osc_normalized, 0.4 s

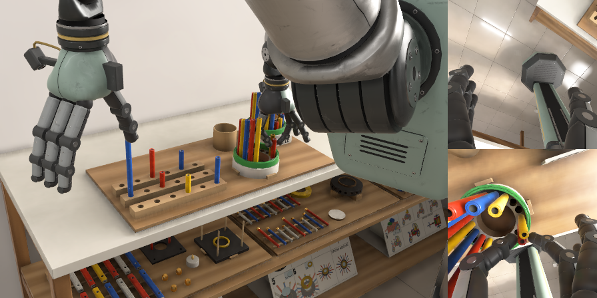R 388 -330 92, -4 -6 -100, -60 -80 7, 14, tips 0 -16 144, 23 78 145, 0 15 146, -23 82 144. L 389 290 324, 0 0 -100, 0 -100 0, 126, tips 0 76 145, 23 -74 147, 0 -74 147, -23 -74 147. Base. Camera -40 701 633, 43 -78 -46, -86 -51 5

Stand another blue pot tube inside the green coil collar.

[0.001, -0.003, 0.075, 0.000, 0.000, 0.000, 0.67, 0.000, 0.000, 0.000, 0.000, 0.127, -0.078, 0.000, 0.000, 0.000, 0.000, 0.094, -0.065, 0.000, 0.000, 0.000, 0.000, 0.000, 0.000, -1.00, 0.000, 0.000, 0.000, 0.000, 0.000, 0.000, 0.000, 0.000, 0.000, 0.000, 0.000, 0.000, 0.000, 0.000, 0.000]
